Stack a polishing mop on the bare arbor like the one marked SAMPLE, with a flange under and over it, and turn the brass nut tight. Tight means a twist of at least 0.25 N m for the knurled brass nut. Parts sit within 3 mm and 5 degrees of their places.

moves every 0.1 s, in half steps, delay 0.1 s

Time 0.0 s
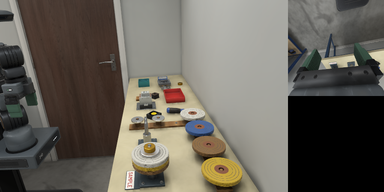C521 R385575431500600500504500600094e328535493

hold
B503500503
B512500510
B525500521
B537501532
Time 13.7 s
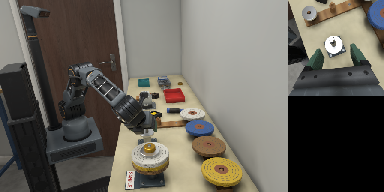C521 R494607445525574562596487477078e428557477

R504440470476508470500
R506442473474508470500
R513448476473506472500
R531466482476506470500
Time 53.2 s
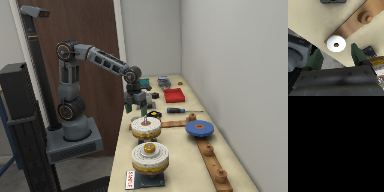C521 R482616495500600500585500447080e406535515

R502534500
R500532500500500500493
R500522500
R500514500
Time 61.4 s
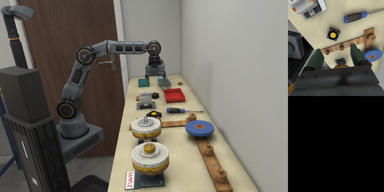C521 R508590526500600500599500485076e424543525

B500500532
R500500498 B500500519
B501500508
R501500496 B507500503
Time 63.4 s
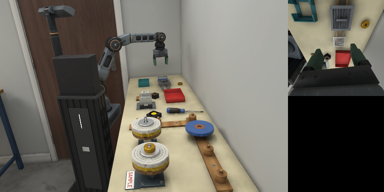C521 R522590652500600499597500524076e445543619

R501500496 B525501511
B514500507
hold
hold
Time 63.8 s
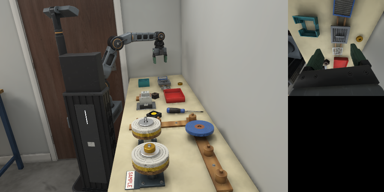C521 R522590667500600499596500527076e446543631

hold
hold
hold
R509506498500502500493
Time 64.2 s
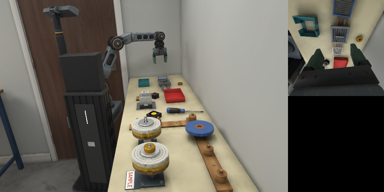C521 R522590667500600500596500527076e446543631

R521514498500506502500
R542526497499510504500
R557538494497514503500
R570546491497518503493
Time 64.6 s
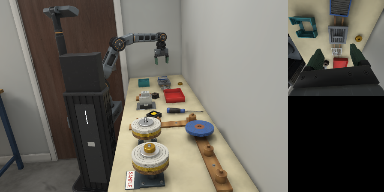C521 R527593666498600499597502523070e451546633

R576550490500520502500
R580554489500520500493
R580554489500518498500
R576554490501518496500
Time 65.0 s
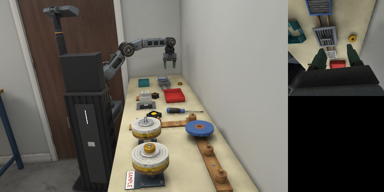C521 R542603664496600499599504510056e465558635

R570556489501516494500
R554554489501512494500
R537548490501508496500
R520534492501504496500
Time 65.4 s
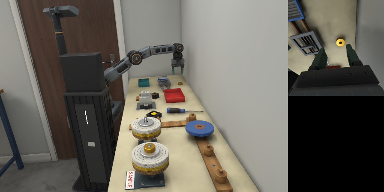C521 R557614662499600499600501498056e477573636

R509522496500502498500
R500510498
hold
hold
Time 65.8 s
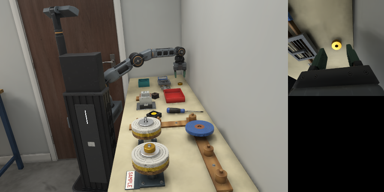C521 R559620661500600500600500496056e479576636

hold
hold
R500506500
R499514496
R500524492
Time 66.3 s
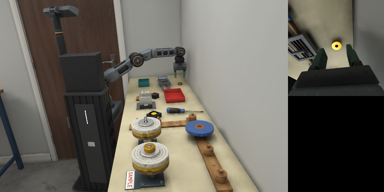C521 R559620661500600500600500496056e479575636

R499532487
R501540488
R500540490
R499534494
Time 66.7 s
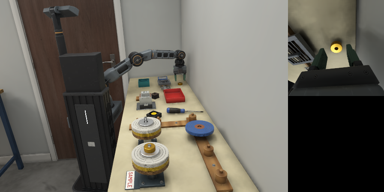C521 R559627659500600500600500496056e478574635

R498526498500500500492
R500518500
R500512500
R500506500500500500493
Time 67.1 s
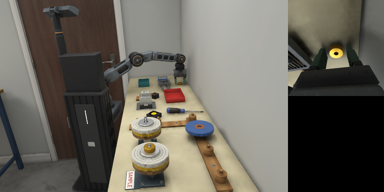C521 R559633658500600500600500496052e479575634

hold
R500500500500500500492
hold
R500498500500500500492
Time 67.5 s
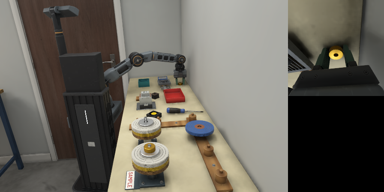C521 R559634658500600500600500496037e479575634

hold
hold
hold
R500492500
R500480500
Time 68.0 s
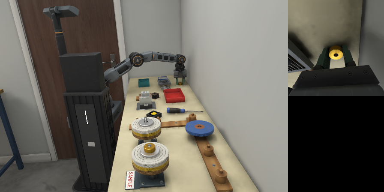C521 R559633658500600500600500496037e479575634

R500462500
R498448500
R491436494500494500500
R485432486500486500500
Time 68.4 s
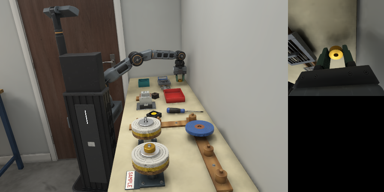C521 R559625658500600500600500497037e478574634

R473434474500476500500
R465440464500470500500
R464446447500464500500
R474456431500462500500
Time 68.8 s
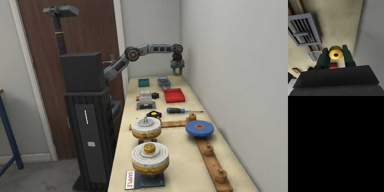C521 R553612652500600500599500515037e472564631

R488466413500462500500
R497474399500462502500
R502476390500460502500
R502474390498460500500
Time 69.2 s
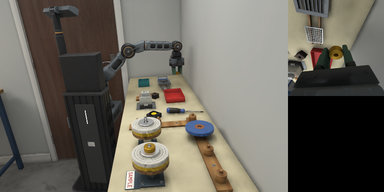C521 R551605633500600500591500542037e467557623

R499466393498460500500
R495460399500460500500
R494452405500460500500
R489444410500462500500
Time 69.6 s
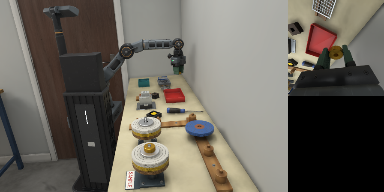C521 R550598610500600500574500567037e466556614

R487444419498464500500
R485452429498468500500
R487464448500476500500
R491478467500484500500
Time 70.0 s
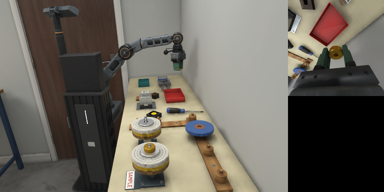C521 R547587594500600500556500583037e466556608

R495490487
R498496498
hold
hold
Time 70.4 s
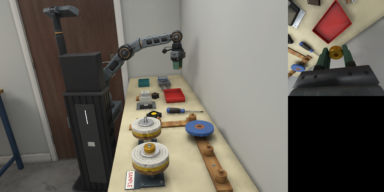C521 R546585591500600500552500586037e466556606

hold
B499500499
B494500495
B485500488
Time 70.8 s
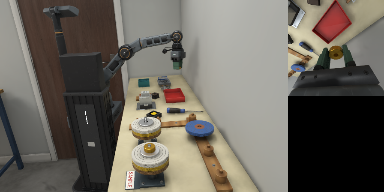C521 R547585591500600500552500586037e466556606

B473501479
B462501471
B453502465
R498498498 B445502460
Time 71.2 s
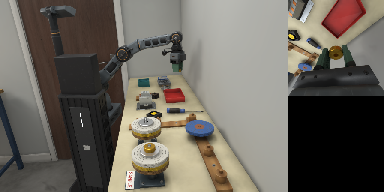C521 R543585570500600500557500582037e464556593

B438503455
B434503453
B432503452
B431503452
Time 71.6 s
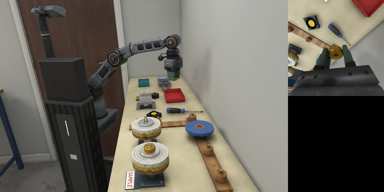C521 R531585527500600500568500574037e457556561

B433503453
B437503455
B443502460
B450502466
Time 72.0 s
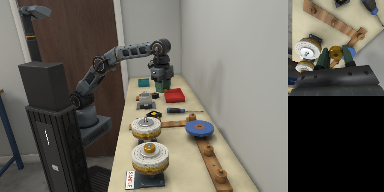C521 R513585484500600500577500564037e444556528

B459501472
B469501478
B481501487
R501500504 B492501494
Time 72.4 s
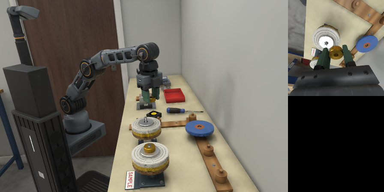C521 R500585460500600500582500557037e433556508

hold
hold
hold
hold
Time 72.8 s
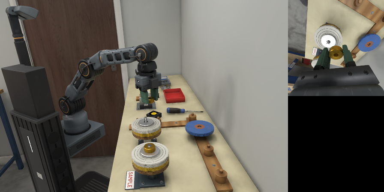C521 R500585460500600500582500557037e432556506

R497500497500496500500
R492502490500490500500
R484504480500482500500
R479506473500476500500
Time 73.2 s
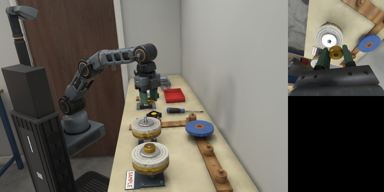C521 R498585458500600500579500561037e431556505

R479512473500476500500
R482518478500480500500
R488518487500488500500
R493512494500494500500
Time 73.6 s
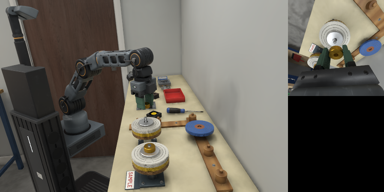C521 R494589453500600500569500573037e429555504

R498506500
hold
hold
R500498500
hold
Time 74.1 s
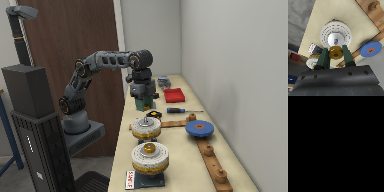C521 R494590453500600500567500574037e428554504

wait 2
R500504500
R500510500
R500518500
R498524500
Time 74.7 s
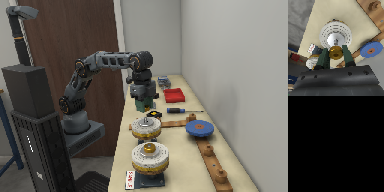C521 R494591453500600500567500574037e428554504

R498528500500500502500
R500526500
R500524500
R500520500
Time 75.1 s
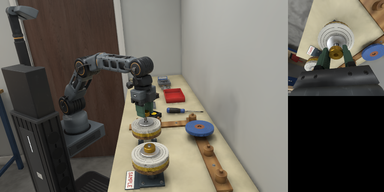C521 R494597452499600500567501574037e428554504

R500516500
R500514500
R500516500
R500512500
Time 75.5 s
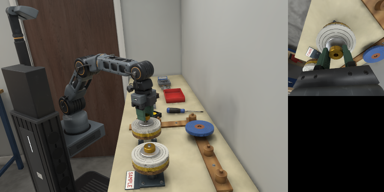C521 R494601452499600500567500574037e428554504

R500508500
R498506500
hold
hold
R498502500500544500490
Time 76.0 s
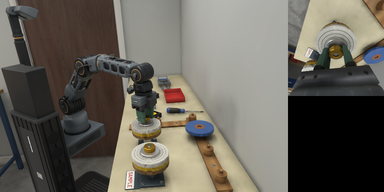C521 R494602452500600500567500574037e428554504

R498502500500590500500
R498502500500610500500
R498502500500612500500
R500502500500612500500
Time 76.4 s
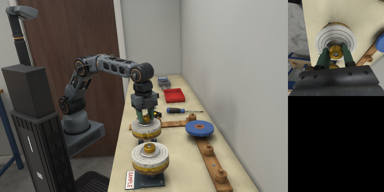C521 R494602452500600500595500532037e428554504

R500502500500612500500
R500502500500612500500
R500502500500610500500
R500502500500610500500
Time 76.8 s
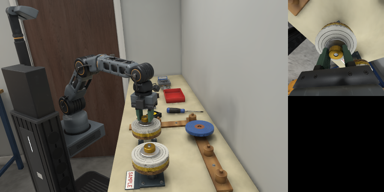C521 R494603452500600500588500453037e428554504

R500502500500612500500
R500502500500612500500
R500502500500610500500
R500502500498610500500
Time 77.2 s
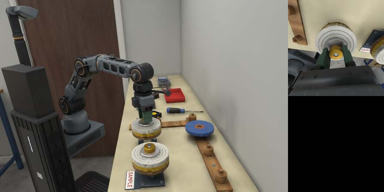C521 R494603453500600500527500404037e428554504

R500502500500604500510
R500502500500570500500
R500502500500532500500
hold
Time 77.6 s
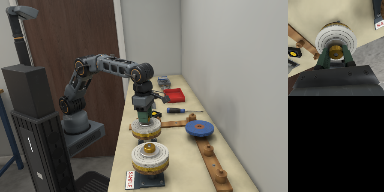C521 R494603453500600500460500408037e428554504

hold
hold
hold
hold
R500498500500454500500
